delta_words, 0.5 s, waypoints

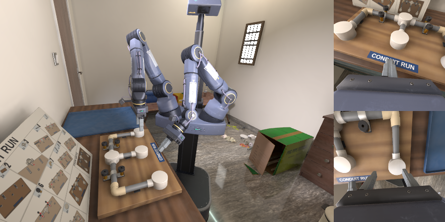R -135 383 747, 0 100 0, -36 0 93, 73. L -13 442 618, -63 65 -42, -57 -2 82, 0. Base. Camera 478, 1 36 93, 100 -4 0

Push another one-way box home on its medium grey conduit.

R right 45 up 12 near 112 tipaway 0 open 1 L right 7 down 16 away 2 tipaway 1 tipright 1 B500500500
